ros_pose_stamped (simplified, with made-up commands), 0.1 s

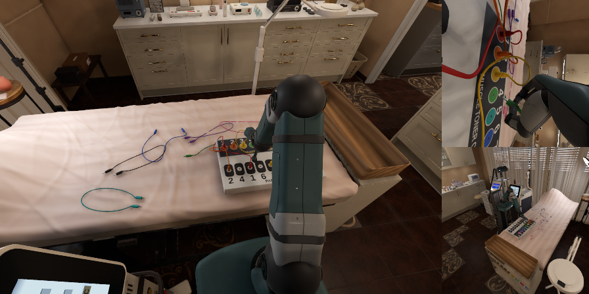R 632 -164 102, 34 -61 -71, 88 48 0, 0, tips 20 35 106, 19 55 108, 7 45 62. Base. Head -12 49. Camera 16 157 798, 64 -14 -75, -21 -98 0
pose: {position: {x: 0.6315, y: -0.1643, z: 0.1017}, orientation: {x: 0.472, y: 0.796, z: -0.191, w: 0.327}}
gripper: {position: 0.0001}
thumb: {thumb_x: 0.0195, thumb_y: 0.0352, thumb_z: 0.1062}
index: {index_x: 0.0187, index_y: 0.0552, index_z: 0.1082}
middle: {middle_x: 0.0067, middle_y: 0.0454, middle_z: 0.0619}
base: {forward: 0.0000, left: 0.0000, turn_left: 0.000}
head: {pan: -0.214, tilt: 0.854}

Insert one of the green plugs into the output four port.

pose: {position: {x: 0.6298, y: -0.1654, z: 0.0941}, orientation: {x: 0.471, y: 0.796, z: -0.194, w: 0.327}}
gripper: {position: 0.0000}
thumb: {thumb_x: 0.0185, thumb_y: 0.0462, thumb_z: 0.1002}
index: {index_x: 0.0207, index_y: 0.0432, index_z: 0.1012}
middle: {middle_x: 0.0067, middle_y: 0.0454, middle_z: 0.0616}
base: {forward: -0.0001, left: 0.0000, turn_left: 0.000}
